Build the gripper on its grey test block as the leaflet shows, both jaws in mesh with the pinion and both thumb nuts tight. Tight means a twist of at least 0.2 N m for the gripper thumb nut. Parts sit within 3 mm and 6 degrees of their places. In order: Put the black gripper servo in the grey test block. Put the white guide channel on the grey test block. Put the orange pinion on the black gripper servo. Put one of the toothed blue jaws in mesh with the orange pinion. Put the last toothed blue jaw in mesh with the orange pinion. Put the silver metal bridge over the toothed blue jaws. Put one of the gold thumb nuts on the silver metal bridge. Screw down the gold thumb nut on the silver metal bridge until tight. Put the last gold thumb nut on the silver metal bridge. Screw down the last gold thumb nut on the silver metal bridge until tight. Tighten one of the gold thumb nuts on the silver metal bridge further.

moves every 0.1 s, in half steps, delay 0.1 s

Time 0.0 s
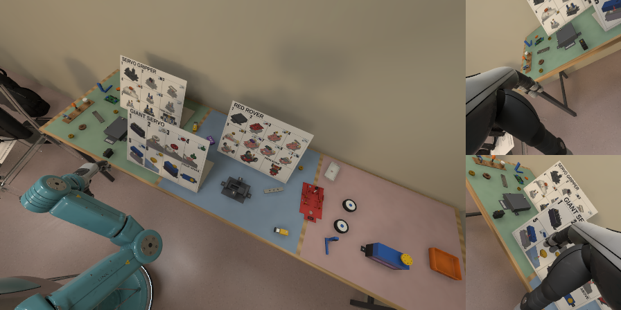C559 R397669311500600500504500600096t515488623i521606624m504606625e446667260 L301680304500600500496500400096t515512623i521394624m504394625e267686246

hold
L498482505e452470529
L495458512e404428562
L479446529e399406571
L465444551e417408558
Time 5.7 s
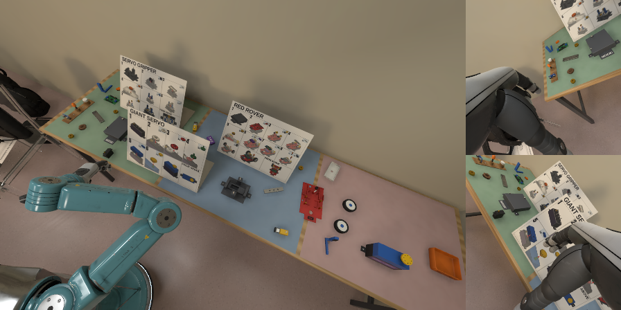C559 R397668311500600500504500600096t515488623i521606624m504606625e460655283 L280654336500600500495500400071t515512623i515395624m506457575e236659286

R500434500e494440496 L508482498500516496500t500489501i500517501e492480493
R499408498e491420491 L519500497499524494500t500489501i500514501e487490487
R499392498e487412484 L529524496498528492500t500488500i500510500e481502480
R499388498e483412480 L538546496498530492500t500490500i500511500e480510479
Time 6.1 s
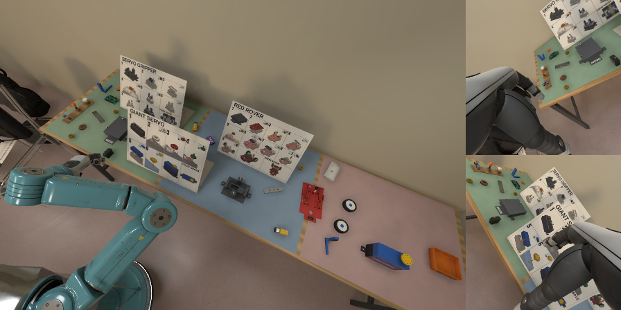C559 R397653311500600500504500600096t515488623i521606624m504606625e459644282 L283653335503600499482500402053t515501625i515411625m506457575e235657284

R500388500e480414474 L541554497498532492500t500488500i500511500e485518483
R500390500e476416470 L543556496496532493500t500488500i500511500e494528492
R498390501e472418467 L543556496496530493500t500489500i500505500e499532498
R500388500e468420463 L539550498498526492500t500490500i500505500
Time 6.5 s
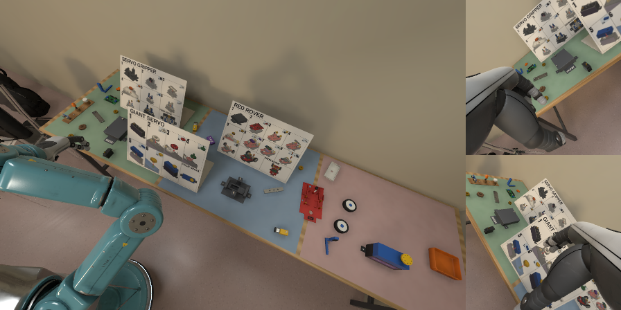C559 R397626311500600499504501600096t515488623i521606624m504606625e453621275 L293666334508600496458499409031t515487625i515424626m506457575e232662281

R500388500e461422459 L530542498497522495500t500499500i500505500
R500394500e455428460 L518524500t500488498i501518497m500500497
R504410504e460442464 L507508501499504498500t500498500i500502500m500500499
R525476523e499486485 Lt500494499i500504499
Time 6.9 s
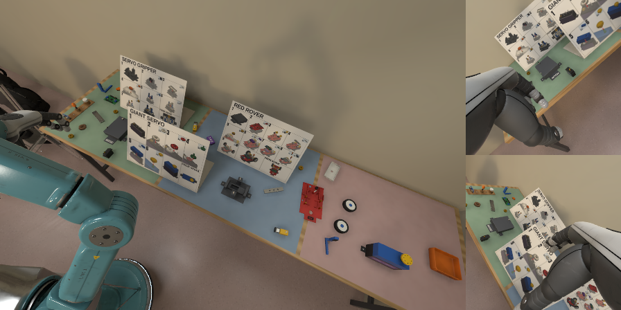C559 R397606311500600499504501600096t515488623i521606624m504606625e447609269 L297672334510599493449499414018t515479624i516434625m506457573e232665282

R545546540e542534503 Lt500501501i499492501m500500502
R558584552e562558511 Lm500500501
R556588552e560560508
R551582548
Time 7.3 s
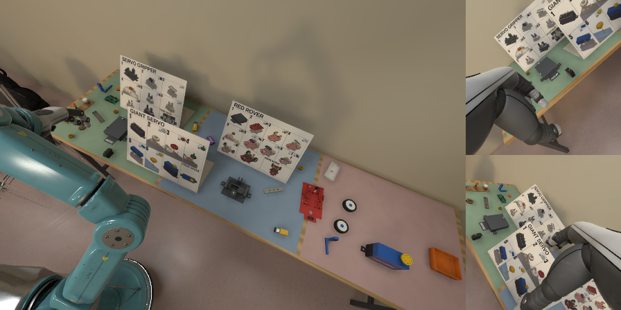C559 R406615320500600500504500600096t515488623i521606624m504606625e452612268 L298672334510599493449500414020t515478625i515429625m506457574e232666281

R549576544
R541564537 L500502500
R530546528
R514524515
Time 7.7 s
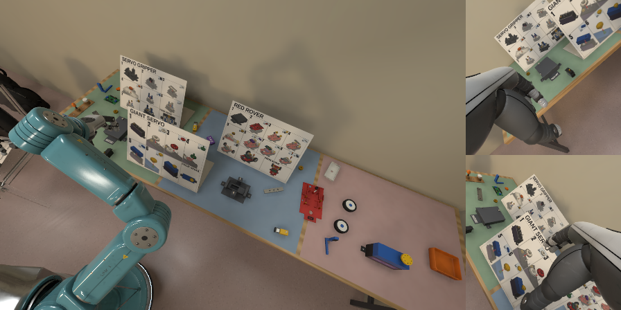C559 R416630329500600500504500600096t515488623i521606624m504606625e461623269 L297672334510599493449500414021t515478625i515428625m506457574e232665281

hold
hold
hold
B502502496
B508508485
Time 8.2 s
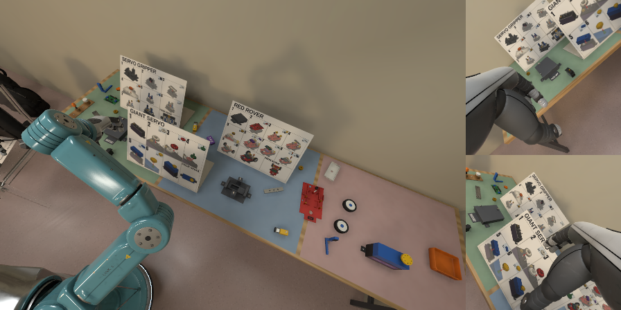C559 R417632330500600500504500600096t515488623i521606624m504606625e463625268 L298672334510599493448500414021t515478625i515428625m506457574e232665282

B516517470
B525526455
B531532444
B536536436
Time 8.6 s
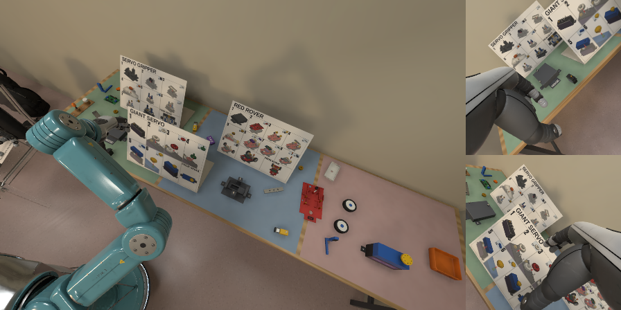C559 R423632331500600500517500599096t515488623i521606624m504606625e461625264 L305672350510599492438500422021t515478625i515428625m506457574e233665307

B538537432
B538537432
B535535436
B531530444
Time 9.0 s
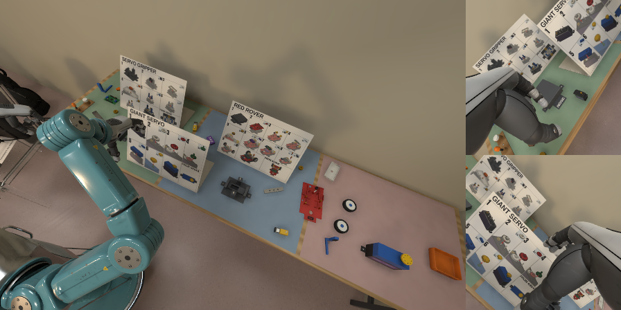C559 R431632331500600500535500594096t515488623i521606624m504606625e457625259 L319672372508599490425500434021t515478625i515428625m506457574e239665337

B524524456
B516517470
B508508485
hold
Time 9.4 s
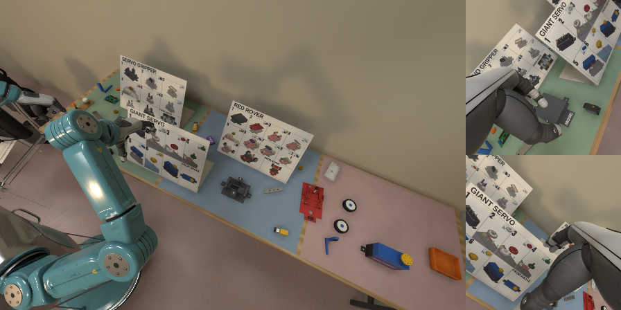C559 R437632330500600500546500589096t515488623i521606624m504606625e453625255 L331672384507599489417499444021t515478625i515428625m506457574e249665363

hold
hold
hold
hold
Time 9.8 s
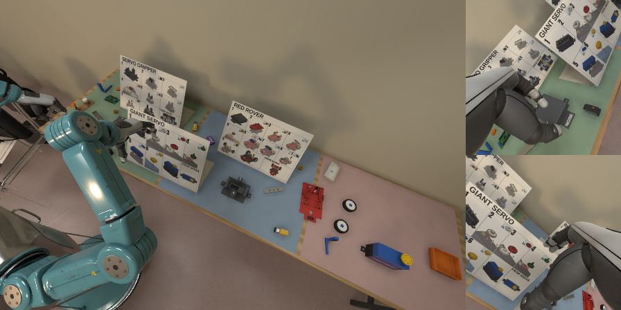C559 R437632330500600500546500589096t515488623i521606624m504606625e453625255 L331672384507599490417500444021t515478625i515428625m506457574e249665363

hold
L509516500497512499500
L520534499496524497500
L526548498494530496500
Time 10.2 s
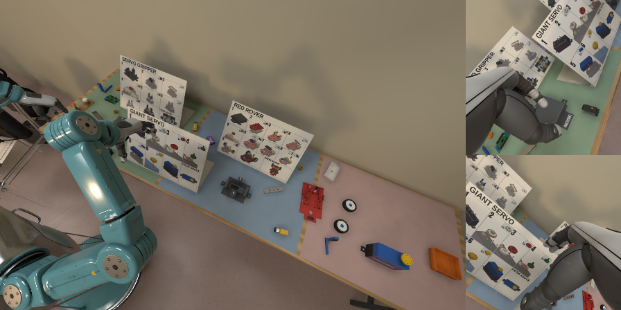C559 R437632330500600500546500589096t515488623i521606624m504606625e453625255 L332674384507599488414499449021t515478625i515428625m506457574e250666364

L528552497491534496500
L530554498491538496500
L532556497492538497500
L532556497492538497500
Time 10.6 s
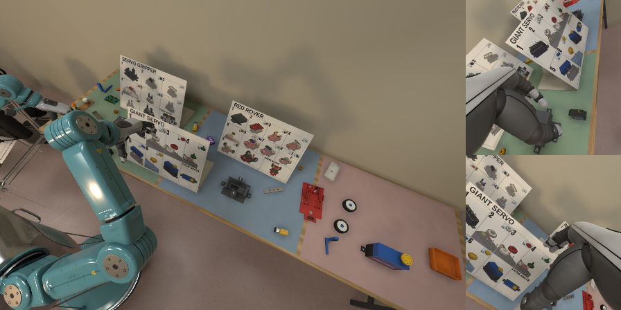C559 R437632330500600500546500589096t515488623i521606624m504606625e453625255 L338685383505598481404500473021t515478625i515428625m506457574e253673364

L532554497492536497500
L530554498491536500500
L532556497491538500500
L531556495491538500500
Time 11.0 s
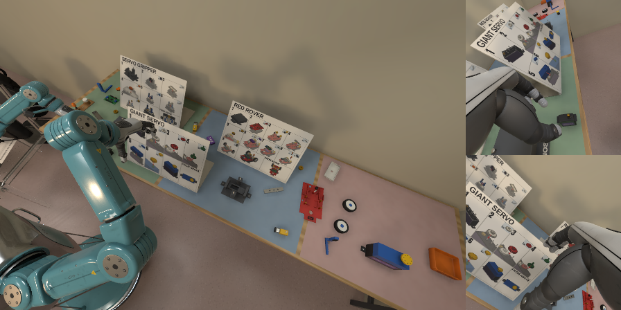C559 R437632330500600500546500589096t515488623i521606624m504606625e453625255 L345697382500596474400500500021t515478625i515428625m506457574e262679366

L532554497492536502500
L532552497492536502500
L530550498494534501500
L523542497496528502500
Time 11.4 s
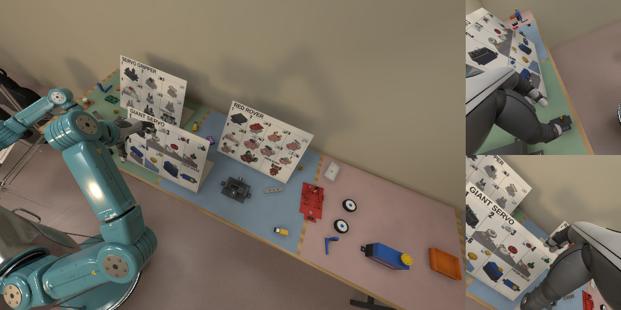C559 R437632330500600500546500589096t515488623i521606624m504606625e453625255 L352710382490594468405500530021t515478625i515428625m506457574e279683367

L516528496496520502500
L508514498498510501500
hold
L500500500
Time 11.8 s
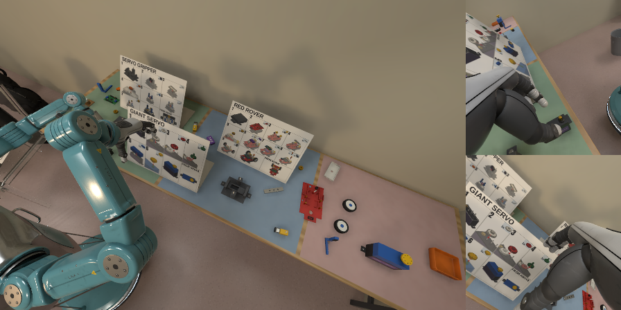C559 R437632330500600500546500589096t515488623i521606624m504606625e453625255 L354714381487594467408500539021t515478625i515428625m506457574e285684367

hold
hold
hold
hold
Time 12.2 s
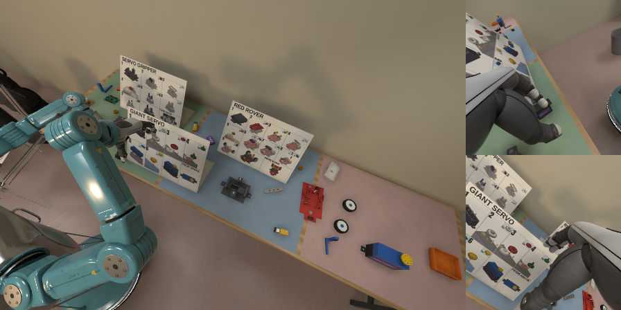C559 R437632330500600500546500589096t515488623i521606624m504606625e453625255 L354714381487594468408500539021t515478625i515428625m506457574e285684367

L521514496500494500500
L539530494501490502500
L544542494501488502500
L538546494500488500500
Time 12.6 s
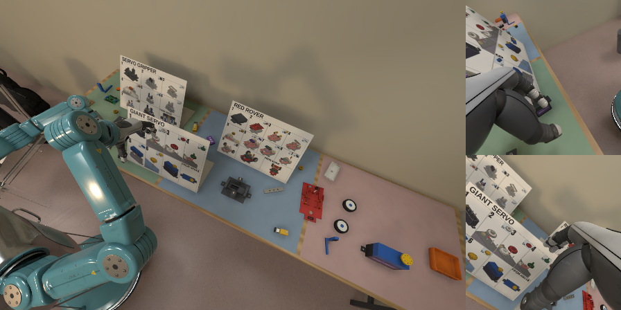C559 R437632330500600500546500589096t515488623i521606624m504606625e453625255 L359718380488594467406500534021t515478625i515428625m506457574e287685366

L523544497
L511536499
L502526499
L500518500
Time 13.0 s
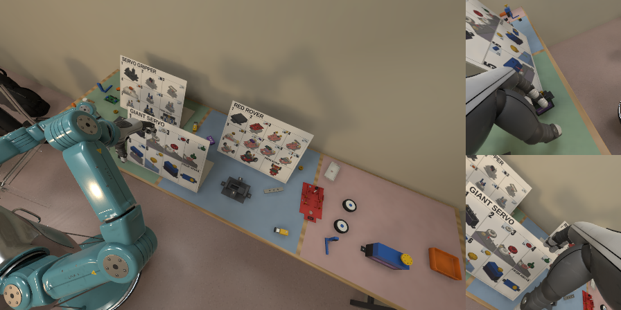C559 R437632330500600500546500589096t515488623i521606624m504606625e453625255 L364726380489594466405500530021t515478625i515428625m506457574e291689364

L500510500
hold
hold
hold
hold
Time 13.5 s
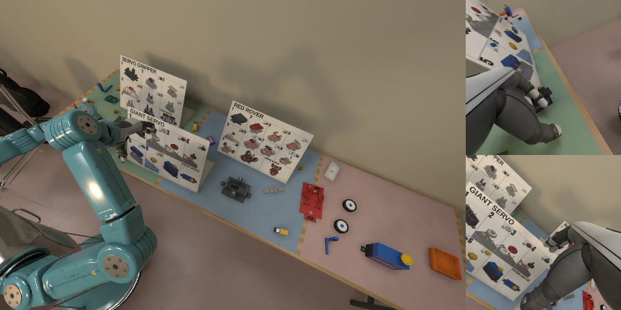C559 R437632330500600500546500589096t515488623i521606624m504606625e453625255 L364728380489594467405500530021t515478625i515428625m506457574e291690364

L500468500500498500500e493482508
L501434497500496500500
L505410484502488499500
L510404470504480498500
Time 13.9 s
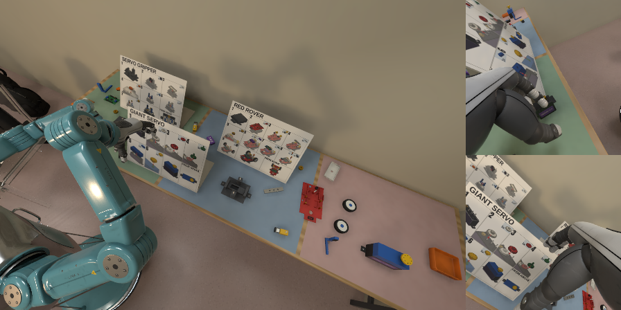C559 R437632330500600500546500589096t515488623i521606624m504606625e453625255 L364719379490594467404500528021t515478625i515428625m506457574e289686365

L514402461506472499500
L516404456506468499500
L519404452506466499500
L519406452506464499500e490456512
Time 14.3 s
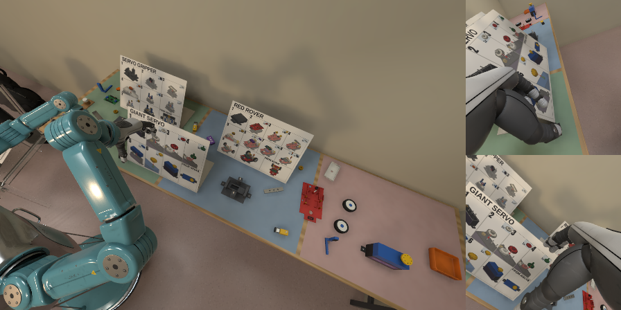C559 R437632330500600500546500589096t515488623i521606624m504606625e453625255 L367698371497595470400500507021t515478625i515428625m506457574e283682367

L520406452506464499500
L520406452506464499500
L520408452507464501500
L520408452507464501500
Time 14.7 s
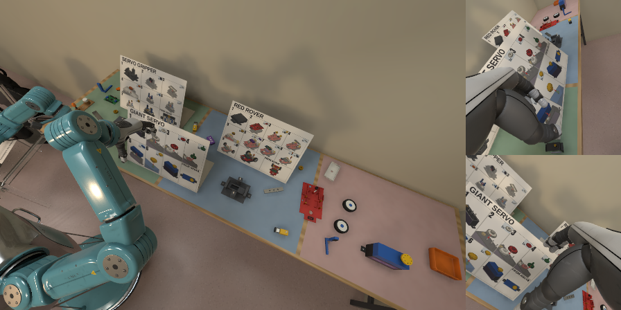C559 R437632330500600500546500589096t515488623i521606624m504606625e453625255 L373676359505597477403500478021t515478625i515428625m506457574e285668370

L519406450505464502500
L520408452506464504500
L519418457506468504500
L515432463505474502500
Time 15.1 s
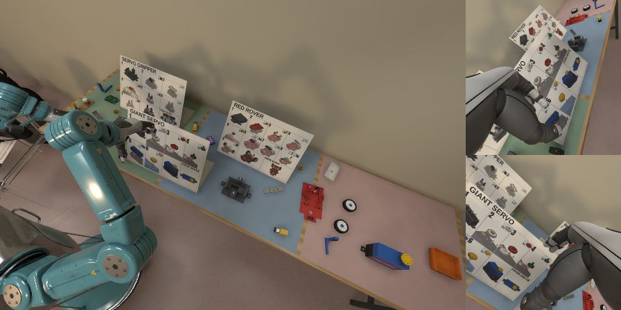C559 R437632330500600500546500589096t515488623i521606624m504606625e453625255 L377658351508598483410500456021t515478625i515428625m506457574e293655369

L507460478503484501500
hold
hold
hold
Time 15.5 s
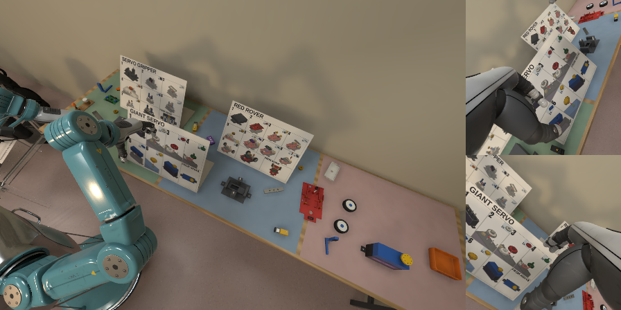C559 R437632330500600500546500589096t515488623i521606624m504606625e453625255 L378651347509599486415500447021t515478625i515428625m506457574e298646367

hold
Lt500504500i500495501m500500504
Lt500514502i501484502m499495522
Lt500525500i501474500m498473543
Lt500528499i504476499m497448546
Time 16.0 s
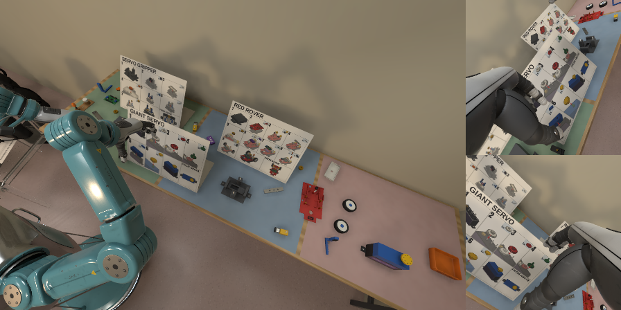C559 R437632330500600500546500589096t515488623i521606624m504606625e453625255 L378652347509599486415500447034t515486626i516418627m506456587e298646367

Lt500522497i503483498m499447530
Li505490498m500465511
Lm501480500
hold
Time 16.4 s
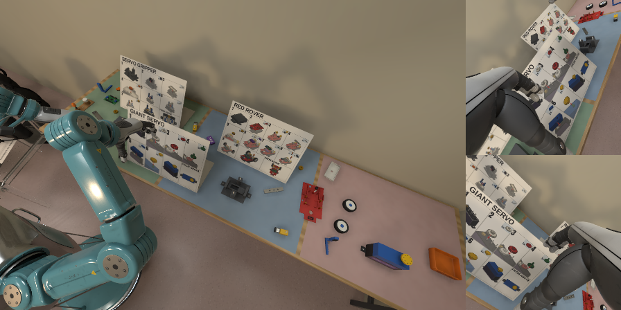C559 R437632330500600500546500589096t515488623i521606624m504606625e453625255 L378652347509599486415500447096t515512623i521396625m504400627e298646367

hold
hold
L499528512501490502500t500492502i500504501m500504500
L499556525504478503500t500486502i500510501m500510500
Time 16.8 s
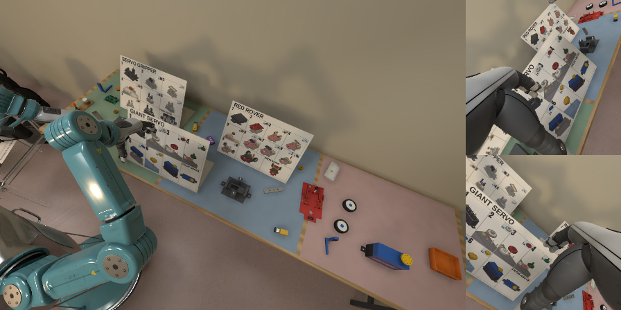C559 R437632330500600500546500589096t515488623i521606624m504606625e453625255 L378652347509599486415500447096t515512623i521395624m504394625e298646367

L497578535504472504500t500484501i500512501m500512500
L495588538504468504500t500488500m500512500
L496594540505466506500t500491499i500508499m500512500e486534507
L496594540507464505500t500496500i500510500m500512500
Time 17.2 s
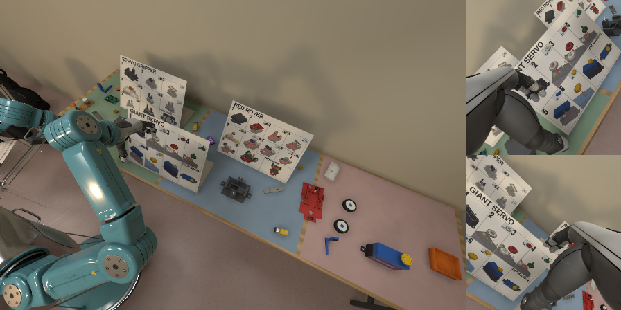C559 R437632330500600500546500589096t515488623i521606624m504606625e453625255 L377669355509599491429499430073t515495625i521408626m504407625e296653369

L496594540505464506500t500494500i500509500m500505500
L496594540505466506500i500504500m500504500
L496594540505466506500m500501500
L498592539504466507500t500487499i500506499m500506499
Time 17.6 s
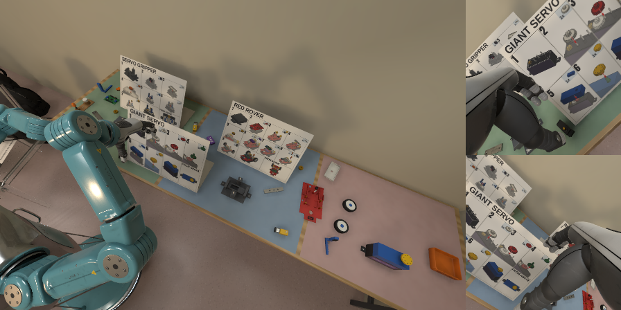C559 R437632330500600500546500589096t515488623i521606624m504606625e453626255 L376689364506600496449500414058t515489625i521417626m504416625e295661369

L498590539504468507500t500498500i500502500m500501500
L497584538504470507500t500502500i500501500e511532495
L497568530503474505500t500506500i500497500e511524495
L499548521502482504500e508518494
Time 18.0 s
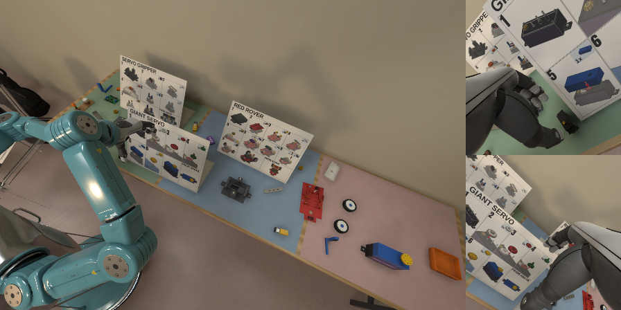C559 R437632330500600500546500589096t515488623i521606624m504606625e453626255 L375709373501600499473499404054t515487624i521419625m504418625e297671368

L498524510501490502500i500499500
L499508503
hold
hold
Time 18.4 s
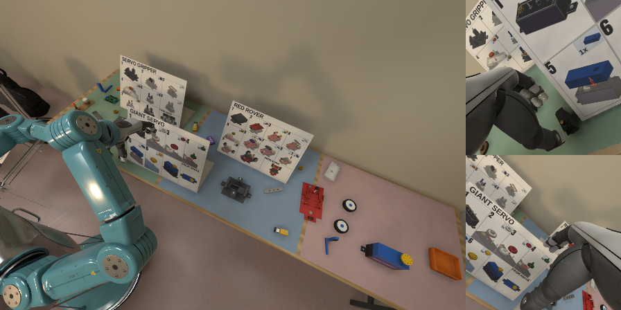C559 R437632330500600500546500589096t515488623i521606624m504606625e453625255 L375713374500600499477499403056t515488624i521418625m504417625e298672367

L500526509502500499500
L502552517502498499500
L501560515
L501550506
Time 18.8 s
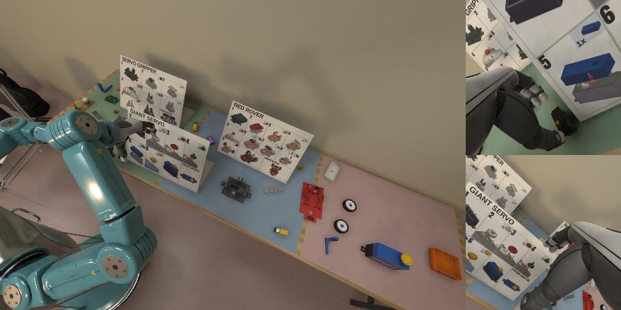C559 R437632330500600500546500589096t515488623i521606624m504606625e453625255 L375720377500600500478500402056t515488624i521418625m504417625e298675367

L498538501
L498524501
L501512502
hold
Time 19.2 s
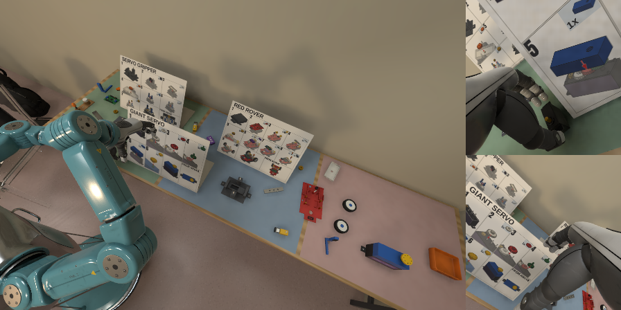C559 R437632330500600500546500589096t515488623i521606624m504606625e453625255 L375727377500600500478500402056t515488624i521418625m504417625e297680366

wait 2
Lt500495500i500505500m500505500
hold
Lt500495500i500505500m500505500
Lt500496500i500505500m500505500
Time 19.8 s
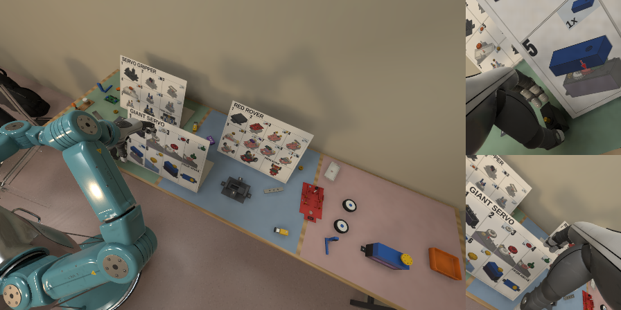C559 R437632330500600500546500589096t515488623i521606624m504606625e453625255 L375727377500600500478500402049t515485624i521421625m504421625e297680366

Lt500501500i500505500m500505500
Lt500501500i500501500m500501500
Lt500495499i500502499m500501499
Lt500493499i500502499
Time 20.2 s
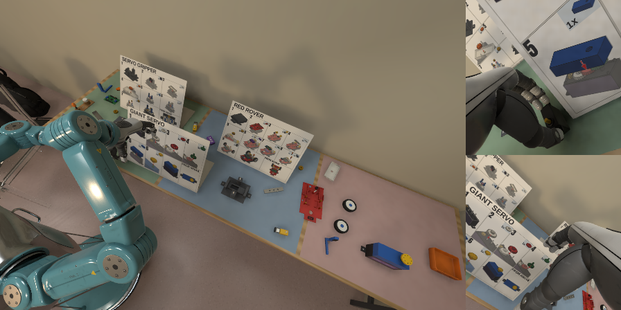C559 R437632330500600500546500589096t515488623i521606624m504606625e453625255 L375727377500600500478500402045t515485624i521425625m505424625e297680366

Lt500492499i500504499m500502499
Lt500494500
Lt500494500i500504500m500503500
Lt500493499i500504500
Lt501491499i500505500m500504500
L500494500t501489498i500506499m500505499
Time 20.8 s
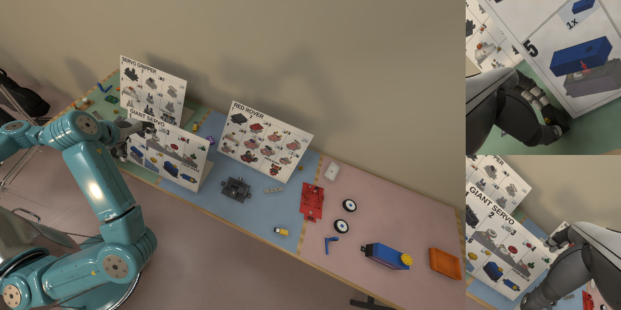C559 R437632330500600500546500589096t515488623i521606624m504606625e453625255 L375727377500600500478500402038t515480624i521428625m505425625e297679366

L500480500t501488498i500507499m500506499
L496458500500496500500t501488498i499508499e501474506
L489436496500490500500m500507499e502466508
L478424493500482500500e502460508
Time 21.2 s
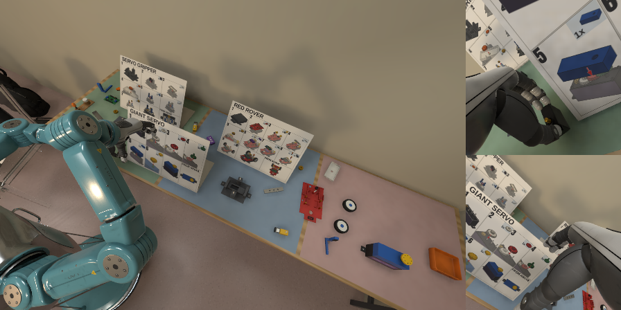C559 R437632330500600500546500589096t515488623i521606624m504606625e453625255 L374718377500600500481500402037t515480624i521428626m504426626e297675367

L470422490500472500500e503442510
L464422491500466500500e502422508
L461424490500464500500e500416504
L459444494500468500500e492430502
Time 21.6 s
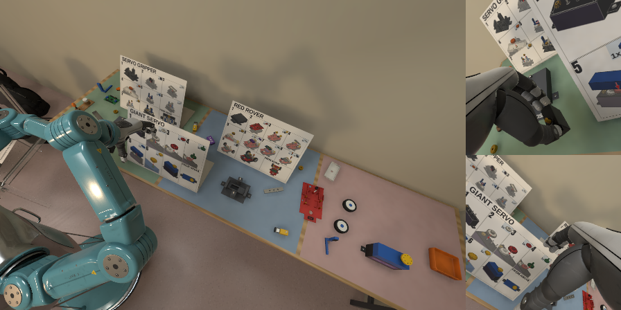C559 R437632330500600500546500589096t515488623i521606624m504606625e453625255 L368704375501600501501501400037t515480624i521428626m504426626e297665369

L455482505498474501500e481456503
L457526517498482501500e473478505
L462564526499490503500e469484505
L468582530e469494505
